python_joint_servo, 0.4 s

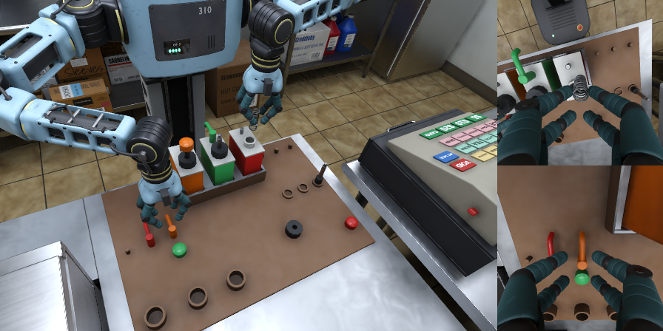R joints 81 53 -89 110 79 -84 -32, 463 -200 83, 7 0 -100, 1 100 0, 29, tips 18 -23 131, 19 22 131, -19 22 131, -19 -23 131. L joints 121 32 -105 115 -65 82 152, 376 67 228, -1 -1 -100, 26 96 -1, 17, tips 18 17 131, 19 -16 131, -19 -13 130, -19 12 129. Torso joints 690. Base. Camera 862 -257 703, -55 36 -75, 46 88 9
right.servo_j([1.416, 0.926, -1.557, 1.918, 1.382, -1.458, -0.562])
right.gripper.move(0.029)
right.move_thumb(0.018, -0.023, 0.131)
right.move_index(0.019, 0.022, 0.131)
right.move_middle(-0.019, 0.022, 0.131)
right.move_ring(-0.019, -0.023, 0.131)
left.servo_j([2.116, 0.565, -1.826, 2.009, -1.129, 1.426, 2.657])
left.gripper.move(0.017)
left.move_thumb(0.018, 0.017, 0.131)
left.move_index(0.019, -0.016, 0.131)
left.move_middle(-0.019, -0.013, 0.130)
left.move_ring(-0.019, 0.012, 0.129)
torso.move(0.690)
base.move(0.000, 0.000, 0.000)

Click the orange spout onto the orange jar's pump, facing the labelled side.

right.servo_j([1.406, 0.920, -1.562, 1.912, 1.371, -1.448, -0.560])
right.gripper.move(0.030)
right.move_thumb(0.018, -0.024, 0.131)
right.move_index(0.019, 0.023, 0.132)
right.move_ring(-0.019, -0.023, 0.132)
left.servo_j([2.109, 0.552, -1.828, 1.993, -1.132, 1.423, 2.652])
left.gripper.move(0.001)
left.move_thumb(0.019, 0.014, 0.130)
left.move_index(0.019, -0.011, 0.130)
left.move_ring(-0.019, 0.012, 0.130)
